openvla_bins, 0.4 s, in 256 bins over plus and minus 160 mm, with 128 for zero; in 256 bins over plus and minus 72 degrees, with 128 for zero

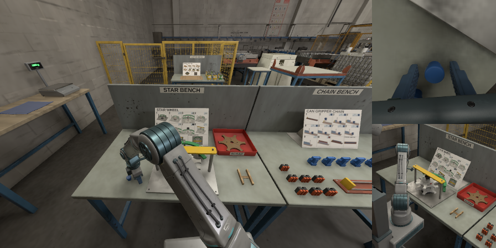R -282 324 743, 0 83 56, 55 47 -70, 46. Base. Camera 688, 0 -83 -56

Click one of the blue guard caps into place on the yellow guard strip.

128 128 128 128 128 128 33 128 128 128
